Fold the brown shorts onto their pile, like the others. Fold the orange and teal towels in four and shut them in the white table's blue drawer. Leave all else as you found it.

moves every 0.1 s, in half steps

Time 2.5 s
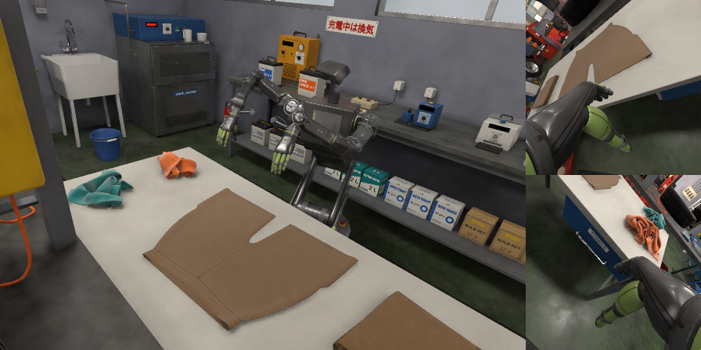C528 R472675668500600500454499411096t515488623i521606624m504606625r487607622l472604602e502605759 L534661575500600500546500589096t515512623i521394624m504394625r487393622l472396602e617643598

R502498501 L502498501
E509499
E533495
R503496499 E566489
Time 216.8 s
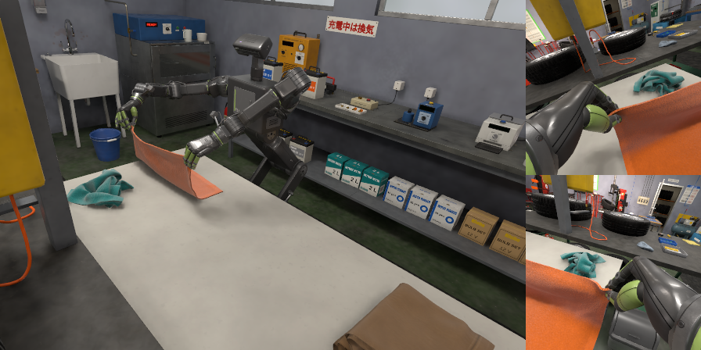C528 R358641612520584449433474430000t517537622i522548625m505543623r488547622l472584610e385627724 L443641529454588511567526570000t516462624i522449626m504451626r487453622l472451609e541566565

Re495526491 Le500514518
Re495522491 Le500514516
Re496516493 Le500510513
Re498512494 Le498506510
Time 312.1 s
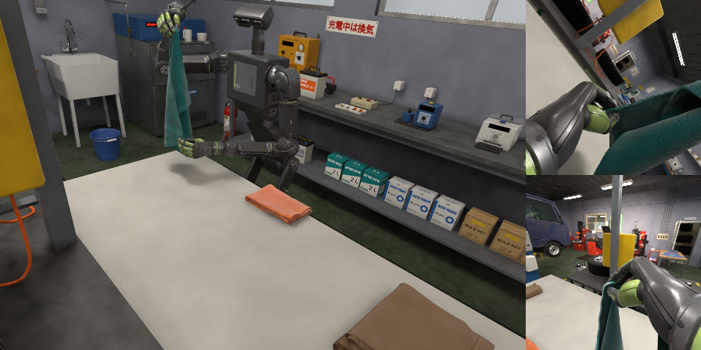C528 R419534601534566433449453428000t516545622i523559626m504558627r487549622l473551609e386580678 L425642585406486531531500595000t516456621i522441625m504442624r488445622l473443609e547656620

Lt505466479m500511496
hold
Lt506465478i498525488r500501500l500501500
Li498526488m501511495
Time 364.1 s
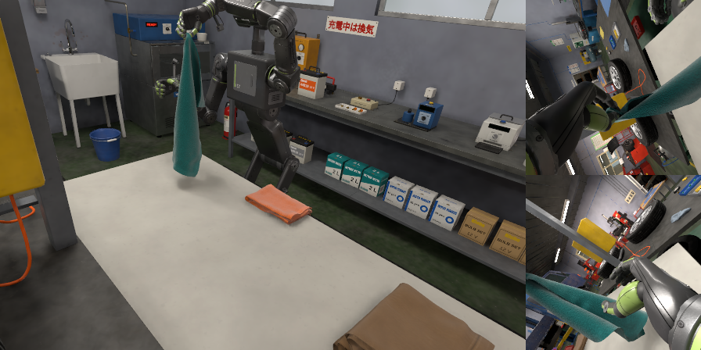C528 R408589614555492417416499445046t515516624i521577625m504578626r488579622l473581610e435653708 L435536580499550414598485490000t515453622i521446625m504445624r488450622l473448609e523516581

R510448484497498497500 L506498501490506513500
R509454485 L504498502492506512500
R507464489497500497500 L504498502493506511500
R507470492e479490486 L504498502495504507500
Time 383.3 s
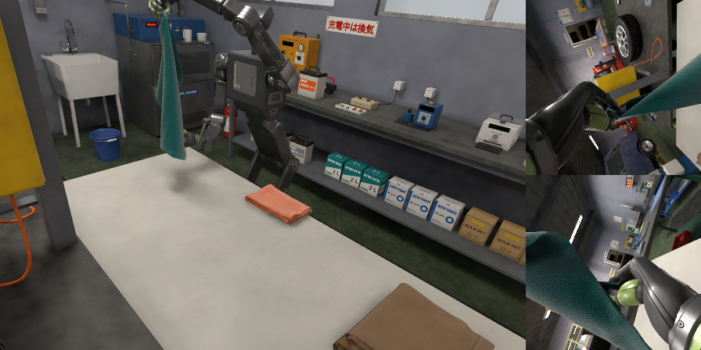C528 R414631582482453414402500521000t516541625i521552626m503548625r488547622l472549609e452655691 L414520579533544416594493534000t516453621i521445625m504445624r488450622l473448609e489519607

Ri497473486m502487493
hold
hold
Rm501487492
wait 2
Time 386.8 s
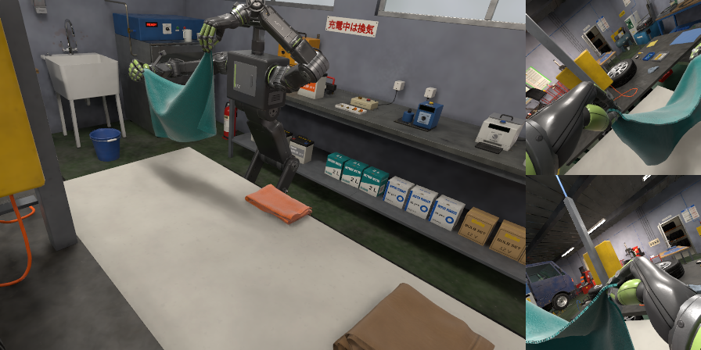C528 R384574602545517412429447454000t517543624i522554627m504547625r488547622l472549609e385593729 L458542554467594491583534544000t515453621i521445625m504445624r488450622l473448609e556550557

R504464543518498519500 L520526509511498517500
R504472537514500514500 L516520510507498512500
R503476533514500512500 L513516510506498511500
R502478534516502513500 L510516510506498511500
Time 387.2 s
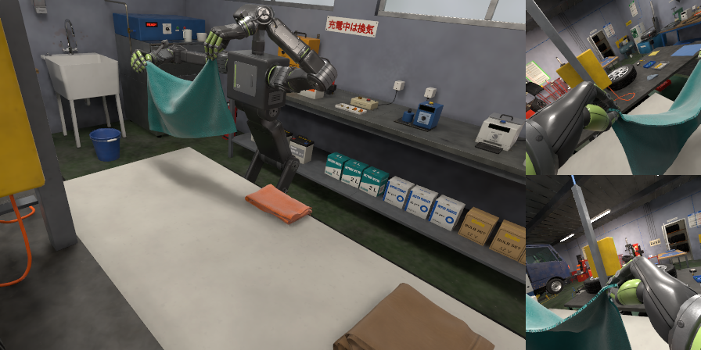C528 R384568610542532415435445447000t517543624i522554627m504547625r488547622l472549609e387575738 L461547556457590497579539547000t515453621i521445625m504445624r488450622l473448609e564557557

R505478535514502514500 L512516508506500511500
R504478537514500514500 L513516510506500511500
R506480539517502515500e522464531 L513516510506498511500
R505480542517504515500e523474532 L512518511505498509500
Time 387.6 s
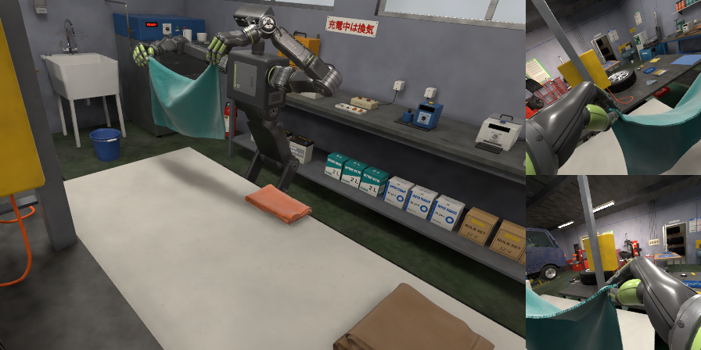C528 R385565618537545419440445441000t517544624i522554627m504547625r488547622l472549609e392565745 L463551557450586500575543550000t515453621i521445625m504445624r488450622l473448609e570562558

R504480543517506515500e522486531 L512520511505498509500
R506480549518506513500e519508531 L508522514503496510500
R504478556520510515500e518524532 L508522517503496510500
R504482556521510517500e515526529 L505522516503496510500
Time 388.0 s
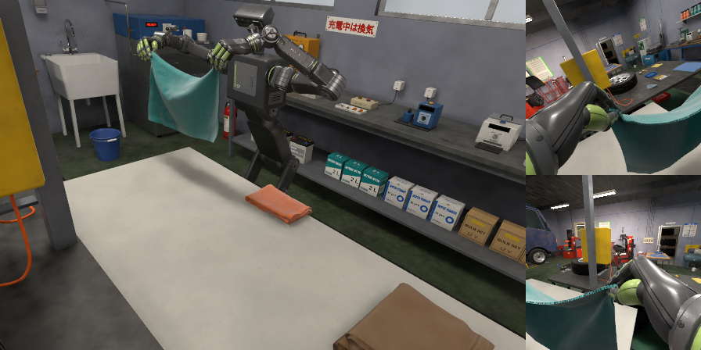C528 R385562629527560425442448437000t517544624i522554627m504547625r488547622l472549609e397566753 L464556560444583501570547553000t515453621i521445625m504445624r488450622l473448609e575566560

R504484553518508516500e513524523 L503520516503496507500
R505488542516506513500e508520517 L501516514502498506500
R505490532512504508500 L503510510502498506500
R504496517508502504500 L502506506
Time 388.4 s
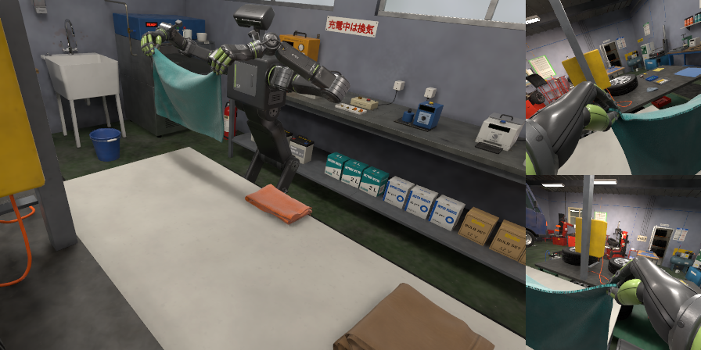C528 R385561639517571431444450434000t517544624i522554627m504547625r488547622l472549609e399570756 L465560563439579502566550556000t515453621i521445625m504445624r488450622l473448609e578568562

R503496507
R501498502501500502500
R501498502
hold
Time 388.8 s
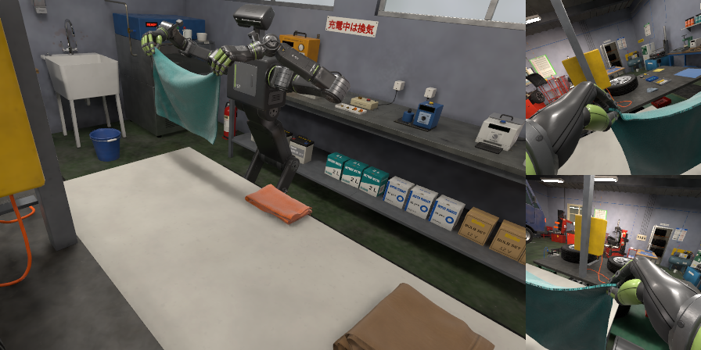C528 R385560639516572432444450434000t517544624i522555627m504547625r488547622l472549609e399570757 L464560563439579502566550556000t515453621i521445625m504445624r488450622l473448609e578568562

hold
hold
hold
hold
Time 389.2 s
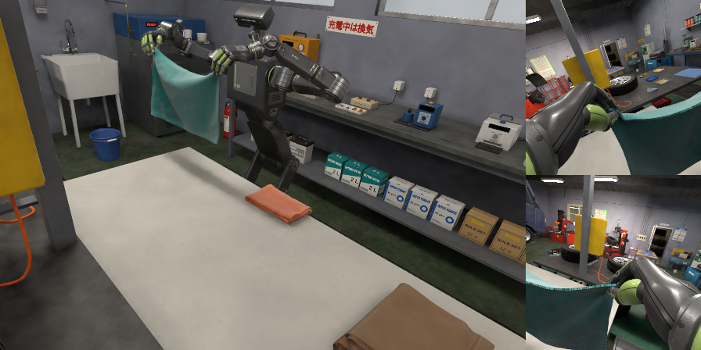C528 R385560640516572432444450434000t517544624i522555627m504547625r488547622l472549609e399570757 L464560563439579502566550556000t515453621i521445625m504445624r488450622l473448609e578568562

hold
hold
hold
hold
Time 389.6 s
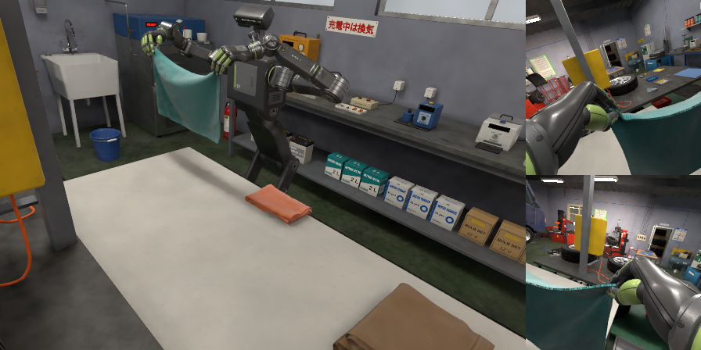C528 R385560640516572432444450434000t517544624i522555627m504547625r488547622l472549609e399570757 L464560563439579502566550556000t515453621i521445625m504445624r488450622l473448609e578568562

hold
hold
hold
hold
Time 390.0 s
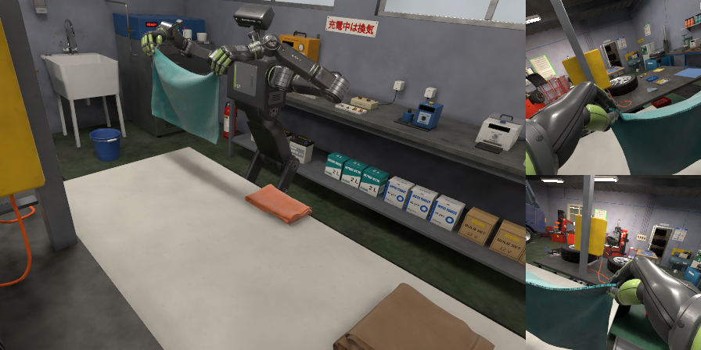C528 R385560640516572432444450434000t517544624i522555627m504547625r488547622l472549609e399570757 L464560563439579502566550556000t515453621i521445625m504445624r488450622l473448609e578568562

hold
hold
hold
hold
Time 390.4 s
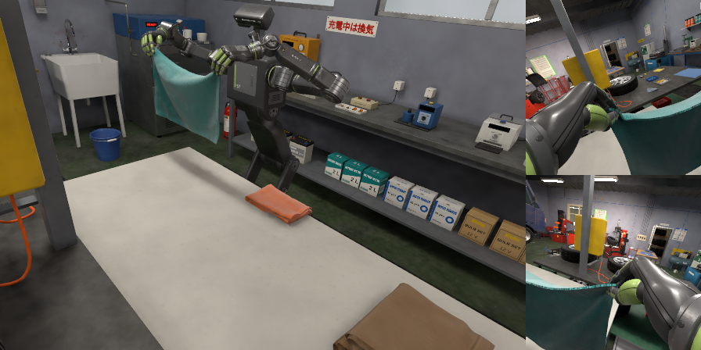C528 R385560640516572432444450434000t517544624i522555627m504547625r488547622l472549609e399570757 L464560563439579502566550556000t515453621i521445625m504445624r488450622l473448609e578568562

hold
hold
hold
hold
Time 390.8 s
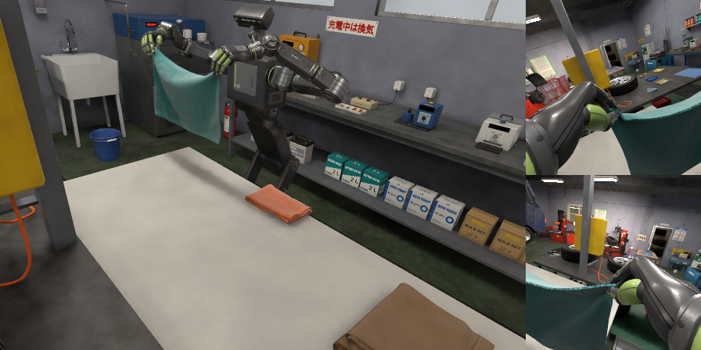C528 R385560640516572432444450434000t517544624i522555627m504547625r488547622l472549609e399570757 L464560563439579502566550556000t515453621i521445625m504445624r488450622l473448609e578568562

hold
hold
hold
hold
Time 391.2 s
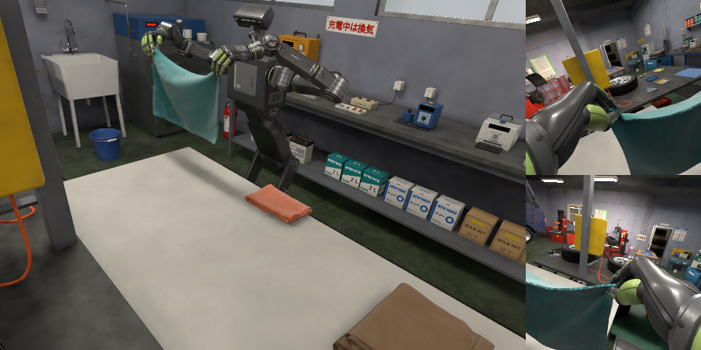C528 R385560640516572432444450434000t517544624i522555627m504547625r488547622l472549609e399570757 L464560563439579502566550556000t515453621i521445625m504445624r488450622l473448609e578568562

hold
hold
hold
hold
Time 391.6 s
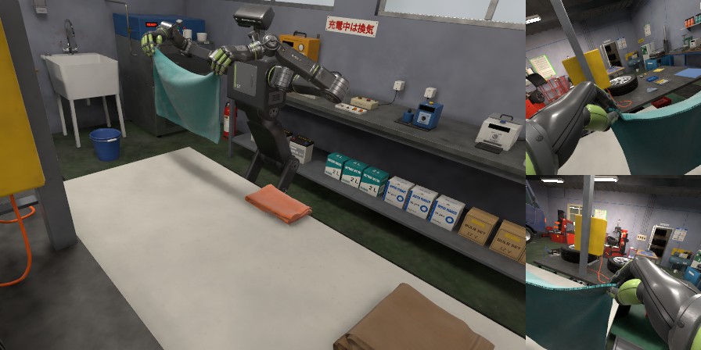C528 R385560640516572432444450434000t517544624i522555627m504547625r488547622l472549609e399570757 L464560563439579502566550556000t515453621i521445625m504445624r488450622l473448609e578568562

hold
hold
hold
hold
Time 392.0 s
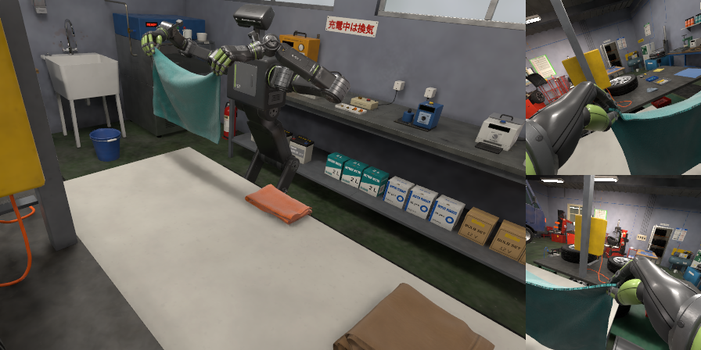C528 R385560640516572432444450434000t517544624i522555627m504547625r488547622l472549609e399570757 L464560563439579502566550556000t515453621i521445625m504445624r488450622l473448609e578568562

hold
hold
hold
hold
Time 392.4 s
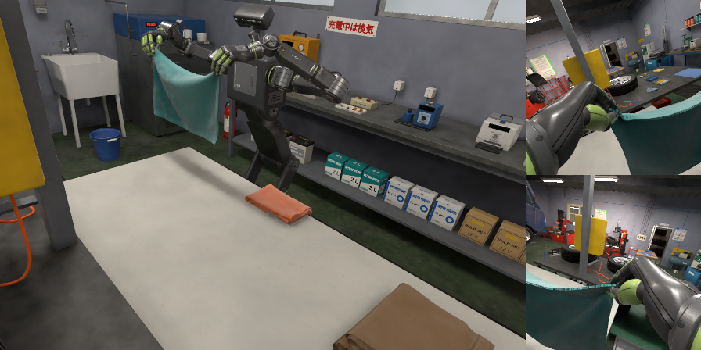C528 R385560640516572432444450434000t517544624i522555627m504547625r488547622l472549609e399570757 L464560563439579502566550556000t515453621i521445625m504445624r488450622l473448609e578568562

hold
hold
hold
hold
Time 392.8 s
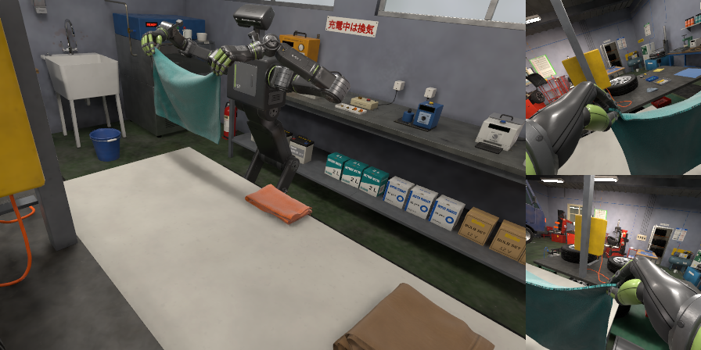C528 R385560640516572432444450434000t517544624i522555627m504547625r488547622l472549609e399570757 L464560563439579502566550556000t515453621i521445625m504445624r488450622l473448609e578568562

hold
hold
hold
hold
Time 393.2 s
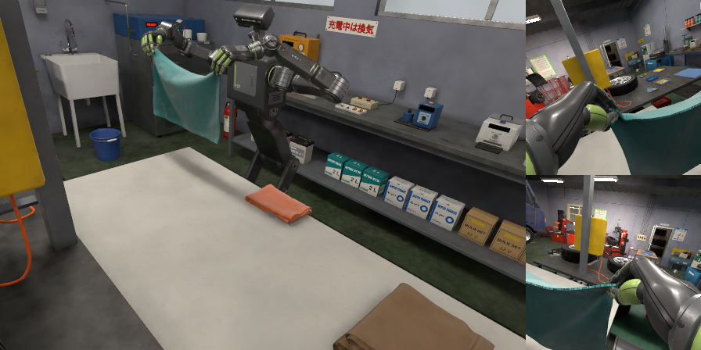C528 R385560640516572432444450434000t517544624i522555627m504547625r488547622l472549609e399570757 L464560563439579502566550556000t515453621i521445625m504445624r488450622l473448609e578568562

hold
hold
hold
hold
hold
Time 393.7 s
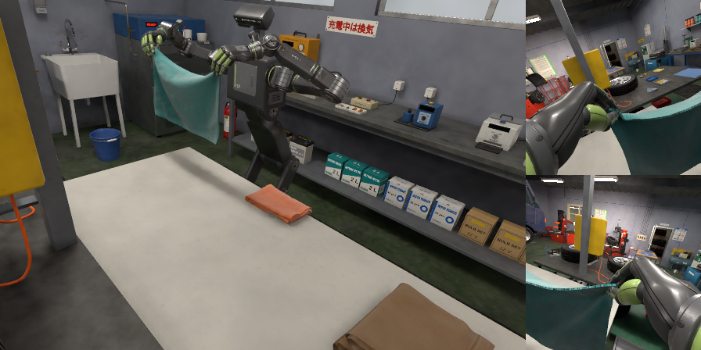C528 R385560640516572432444450434000t517544624i522555627m504547625r488547622l472549609e399570757 L464560563439579502566550556000t515453621i521445625m504445624r488450622l473448609e578568562

hold
hold
hold
hold
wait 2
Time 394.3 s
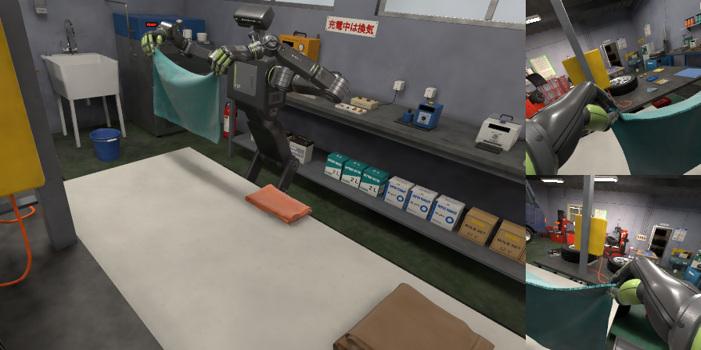C528 R385560640516572432444450434000t517544624i522555627m504547625r488547622l472549609e399570757 L464560563439579502566550556000t515453621i521445625m504445624r488450622l473448609e578568562

hold
hold
hold
hold
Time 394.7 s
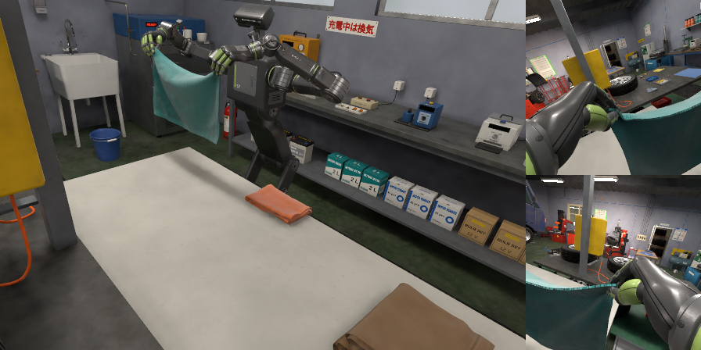C528 R385560640516572432444450434000t517544624i522555627m504547625r488547622l472549609e399570757 L464560563439579502566550556000t515453621i521445625m504445624r488450622l473448609e578568562

hold
hold
hold
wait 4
Re495506497
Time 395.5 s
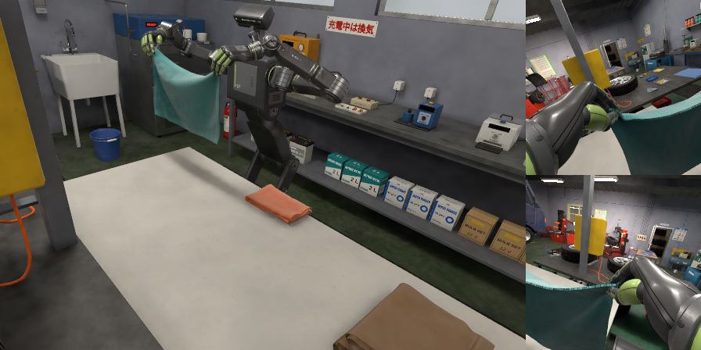C528 R385560640516572432444450434000t517544624i522555627m504547625r488547622l472549609e399570757 L464560563439579502566550556000t515453621i521445625m504445624r488450622l473448609e578568562

R503498500
hold
Re496504498
R504496502
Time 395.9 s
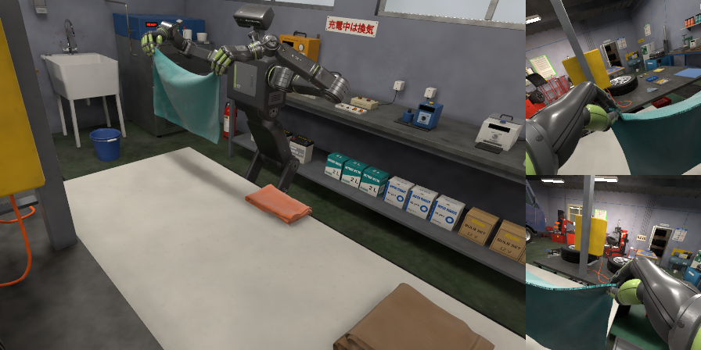C528 R385561639516572432444450434000t517544624i522555627m504547625r488547622l472549609e398572756 L464560563439579502566550556000t515453621i521445625m504445624r488450622l473448609e578569562

Re496506498
hold
R501500502499500498500e496504498
Re497506500
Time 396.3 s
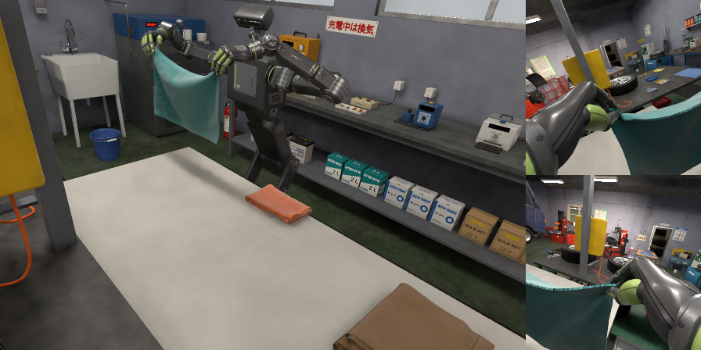C528 R385560639516572432444450434000t517544624i522555627m504547625r488547622l472549609e398573756 L464560563439579502566550556000t515453621i521445625m504445624r488450622l473448609e578569561

Re497506500
hold
Re497502500
hold
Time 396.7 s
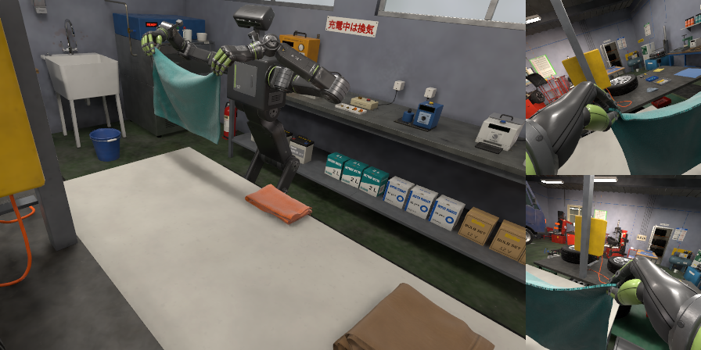C528 R385560640516571432444450434000t517544624i522555627m504547625r488547622l472549609e398574755 L464560563439579502566550556000t515453621i521445625m504445624r488450622l473448609e578569561

hold
Re498502501
hold
hold
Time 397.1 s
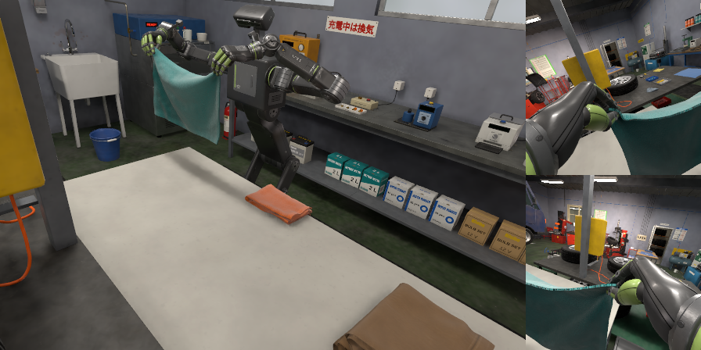C528 R385560640516571432444450434000t517544624i522555627m504547625r488547622l472549609e397574755 L464560563439579502566550556000t515453621i521445625m504445624r488450622l473448609e578569561

Re498502501
hold
hold
hold
R503498503499500498500
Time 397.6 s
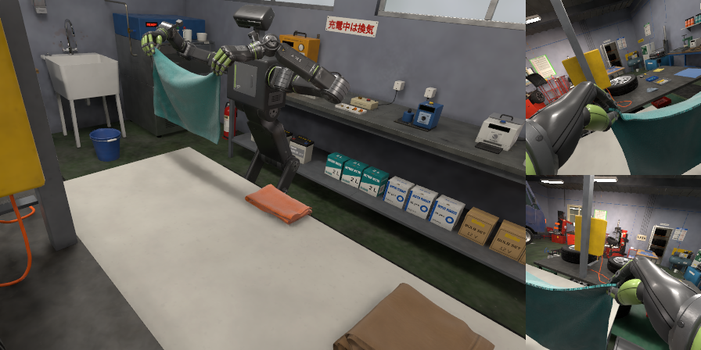C528 R385560640516571432444450434000t517544624i522555627m504547625r488547622l472549609e397574755 L464560563439579502566550556000t515453621i521445625m504445624r488450622l473448609e578569561

hold
hold
R501498502
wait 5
Le493510495
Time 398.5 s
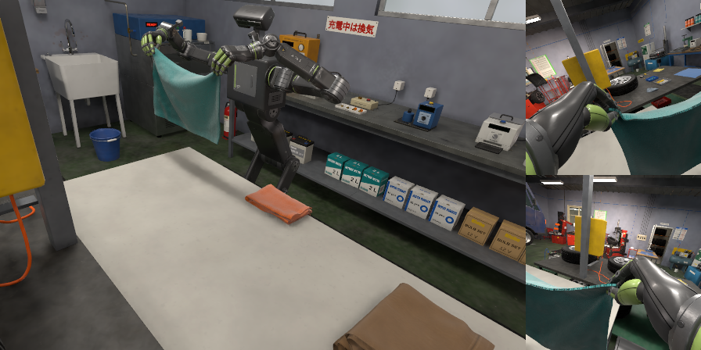C528 R385561640517571432443450434000t517544624i522555627m504547625r488547622l472549609e398574755 L464560563439579502566550556000t515453621i521445625m504445624r488450622l473448609e578569561

Le490520490
Le487520490
Le486524488
Le484522490
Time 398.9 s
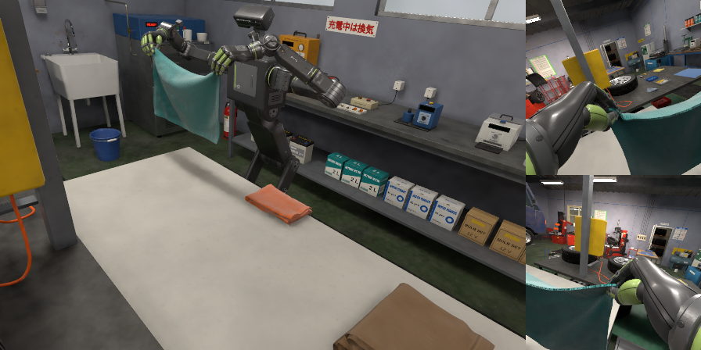C528 R385560640517571432443450434000t517544624i522555627m504547625r488547622l472549609e398574755 L464560563439579502566550556000t515453621i521445625m504445624r488450622l473448609e575573559

Le480524488
Le476528486
Re499500498 Le472532487
Le469538487
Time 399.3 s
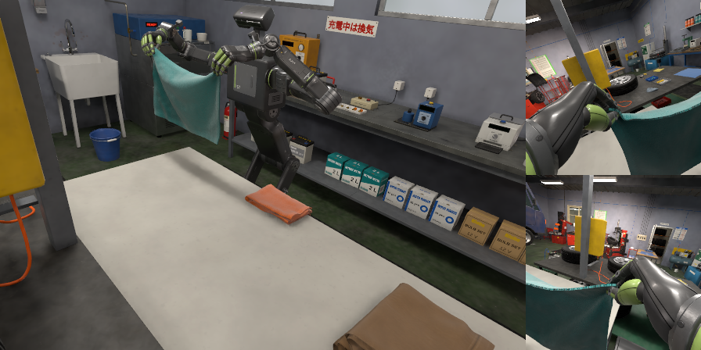C528 R385561640517571432443450434000t517544624i522555627m504547625r488547622l472549609e398574755 L464560563439579502566550556000t515453621i521445625m504445624r488450622l473448609e570580557

Le463540486
Le453542486
L503498503e443546487
Le437548489
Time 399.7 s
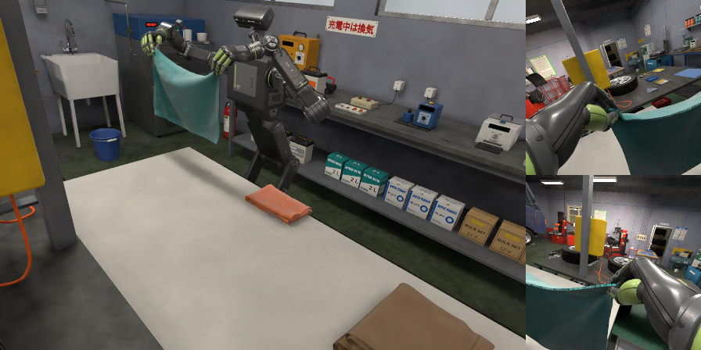C528 R385560640517571432443450434000t517544624i522555627m504547625r488547622l472549609e398574755 L464560563439579502566550556000t515453621i521445625m504445624r488450622l473448609e560589554

R503498503 Le430548492
Le422546496
Le418544500
Le414540505
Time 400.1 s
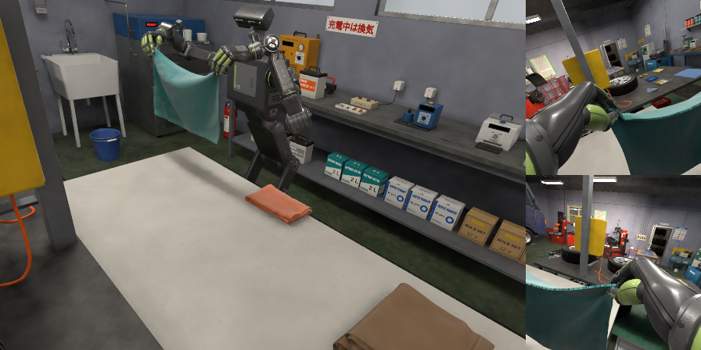C528 R385561640517571432443450434000t517544624i522555627m504547625r488547622l472549609e398575756 L464560563438579502566550556000t515453621i521445625m504445624r488450622l473448609e544600553

Le411534510
Le410530516
L503498500e411524520
L503498500e411518523
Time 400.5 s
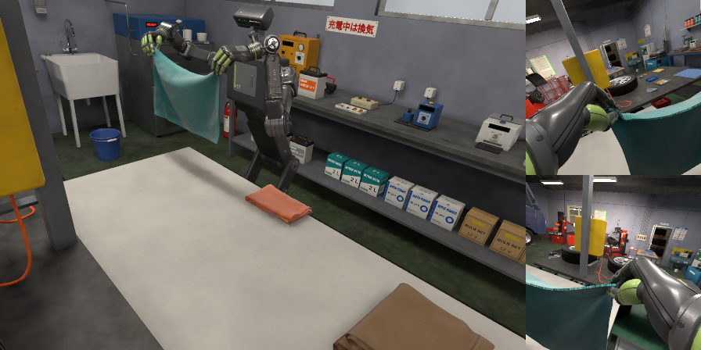C528 R385560640517571432443450434000t517544624i522555627m504547625r488547622l472549609e398574756 L464560563438579502566550556000t515453621i521445625m504445624r488450622l473448609e524606556

Le425510522
hold
hold
hold
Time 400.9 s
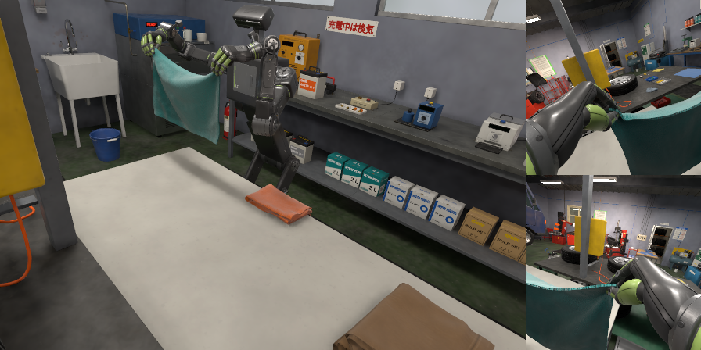C528 R385561640517571432443450434000t517544624i522555627m504547625r488547622l472549609e398574756 L464560564439579502566550556000t515453621i521445625m504445624r488450622l473448609e515608559

hold
hold
hold
hold
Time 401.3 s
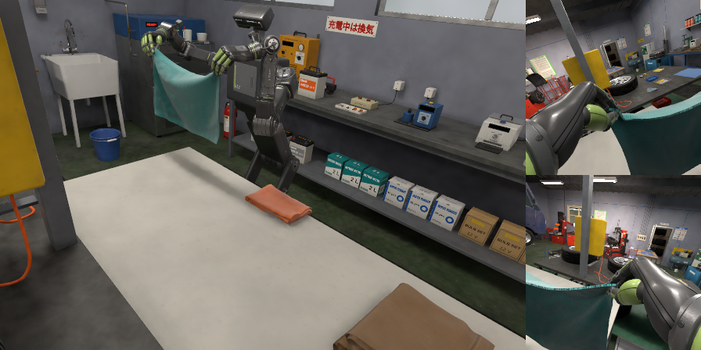C528 R385561640517571432443450434000t517544624i522555627m504547625r488547622l472549609e398574756 L464560563439579502566550556000t515453621i521445625m504445624r488450622l473448609e515608559

hold
hold
hold
hold
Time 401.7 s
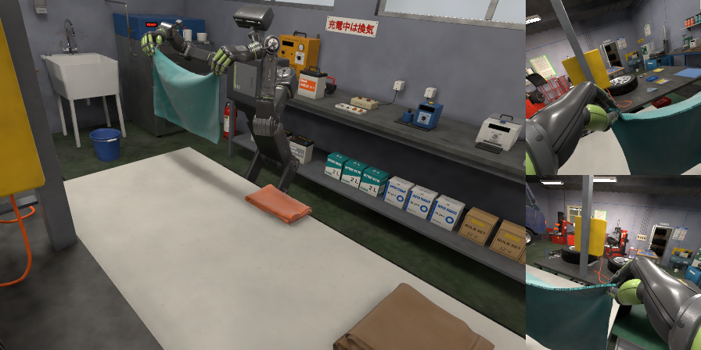C528 R385561640517571432443450434000t517544624i522555627m504547625r488547622l472549609e398574756 L464560563439579502566550556000t515453621i521445625m504445624r488450622l473448609e515608559

hold
hold
hold
hold
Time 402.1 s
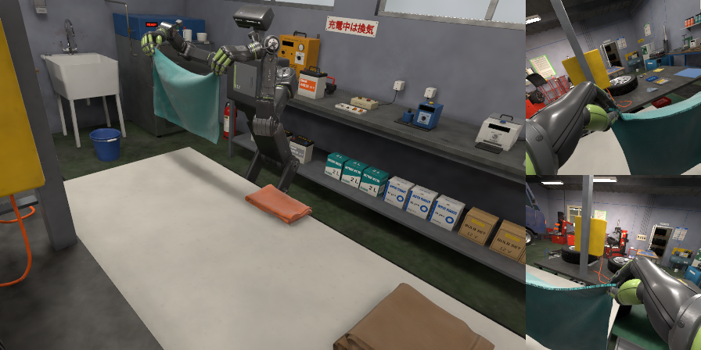C528 R385561640517571432443450434000t517544624i522555627m504547625r488547622l472549609e398574756 L464560563439579502566550556000t515453621i521445625m504445624r488450622l473448609e515608559

hold
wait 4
Re496504498
Re495506497
Re494514492 Le501500502
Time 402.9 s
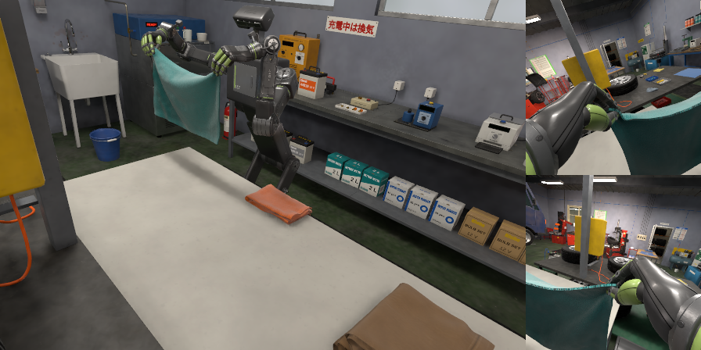C528 R385561640517571432443450434000t517544624i522555627m504547625r488547622l472549609e397575755 L464560563439579502566550556000t515453621i521445625m504445624r488450622l473448609e515608559

hold
Re494516492 Le501500502
hold
R501498502e494516492 Le500502500
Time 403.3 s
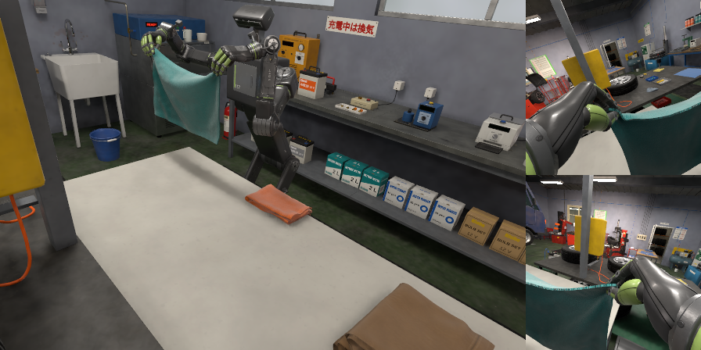C528 R385561640516571432444450434000t517544624i522555627m504547625r488547622l472549609e396578754 L464560563439579502566550556000t515453621i521445625m504445624r488450622l473448609e515608559

R501496502499500498500e494522489
Re490524485 Le500500500
Re489526480
Re487536477
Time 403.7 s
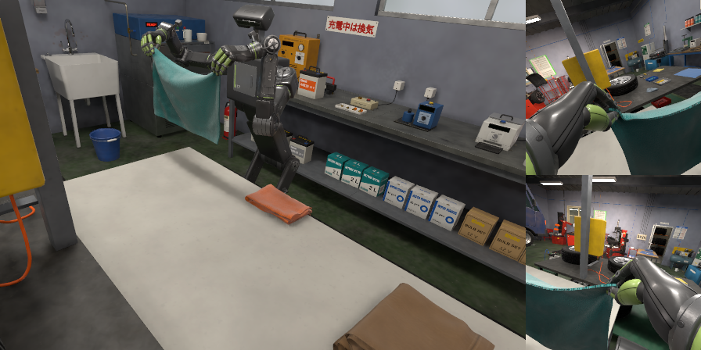C528 R385561640517571432443450434000t517544624i522555627m504547625r488547622l472549609e395582751 L464560563439579502566550556000t515453621i521445625m504445624r488450622l473448609e515607559

R504498502e484546467
Re482552458
Re481556448
Re481558438
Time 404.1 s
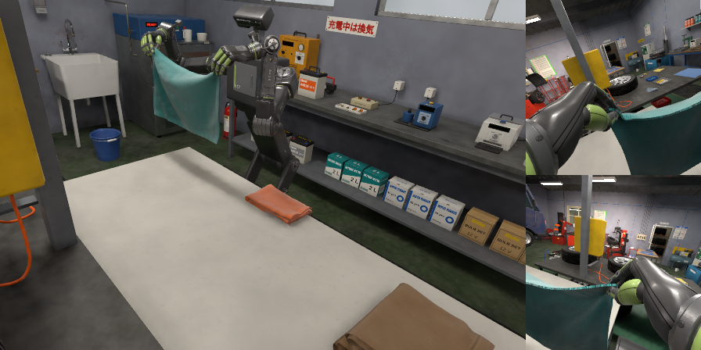C528 R385560640517571432443450434000t517544624i522555627m504547625r488547622l472549609e391593743 L464560563439579502566550556000t515453621i521445625m504445624r488450622l473448609e515608559

Re483556431
Re487552426
Re490548423
Re494538428
